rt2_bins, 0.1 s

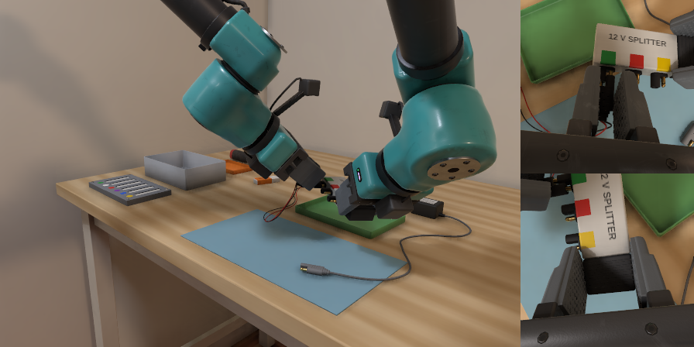R 738 -114 85, 23 74 -63, 92 -38 -11, 40. L 724 -26 109, 73 -24 -64, -44 -88 -18, 16. Camera 275 -462 279, 60 75 -26, 78 -62 1

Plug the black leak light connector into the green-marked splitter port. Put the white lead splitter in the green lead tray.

0 128 128 128 126 126 129 175 129 128 128 130 130 129 255
